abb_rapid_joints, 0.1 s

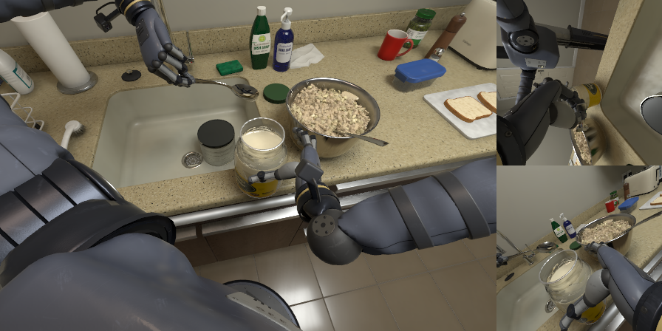R joints 108 0 -125 131 4 -76 -165, 383 156 1053, 14 88 -46, 99 -12 6, 96, tips 15 -32 110, 21 126 111, 4 126 112, -13 126 108, -30 122 87. L joints -8 107 5 92 -28 92 21, 410 404 1128, 44 -46 -77, 82 56 14, 0, tips 15 -39 124, 24 -51 125, 7 -51 125, -10 -43 56, -22 -42 51. Torso joints 726. Camera 110 39 1427, 48 32 -82, 55 -83 0
T_ROB_R: MoveAbsJ [107.8,0.4,-125.1,131.2,4.4,-75.8,-164.8], vmax, fine, tool0;
T_ROB_R: g_MoveTo 96.0;
T_ROB_R: Set_thumb [15.3,-32.0,110.3];
T_ROB_R: Set_index [21.1,125.7,111.1];
T_ROB_R: Set_middle [3.9,125.6,112.0];
T_ROB_R: Set_ring [-12.7,126.0,108.3];
T_ROB_R: Set_little [-29.7,121.9,87.3];
T_ROB_L: MoveAbsJ [-8.5,106.8,5.0,92.0,-28.3,92.5,21.1], vmax, fine, tool0;
T_ROB_L: g_MoveTo 0.0;
T_ROB_L: Set_thumb [15.4,-39.2,124.0];
T_ROB_L: Set_index [24.0,-51.4,125.1];
T_ROB_L: Set_middle [6.7,-50.8,125.1];
T_ROB_L: Set_ring [-10.3,-43.0,55.6];
T_ROB_L: Set_little [-21.9,-41.7,50.6];
Set_torso [726.1];

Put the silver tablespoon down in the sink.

T_ROB_R: MoveAbsJ [101.8,-0.1,-128.9,129.9,-5.7,-81.4,-160.6], vmax, fine, tool0;
T_ROB_R: Set_thumb [15.3,-31.9,110.3];
T_ROB_R: Set_index [21.0,126.1,110.3];
T_ROB_R: Set_middle [3.9,125.1,112.2];
T_ROB_R: Set_ring [-12.7,126.3,108.6];
T_ROB_R: Set_little [-29.6,121.3,88.0];
T_ROB_L: MoveAbsJ [6.2,103.1,-10.1,89.5,-34.6,98.6,10.2], vmax, fine, tool0;
T_ROB_L: Set_thumb [21.2,-73.2,105.9];
T_ROB_L: Set_index [18.8,-33.8,116.0];
T_ROB_L: Set_middle [3.7,-31.2,111.9];
T_ROB_L: Set_ring [-10.7,-42.4,55.9];
T_ROB_L: Set_little [-21.4,-41.6,50.7];
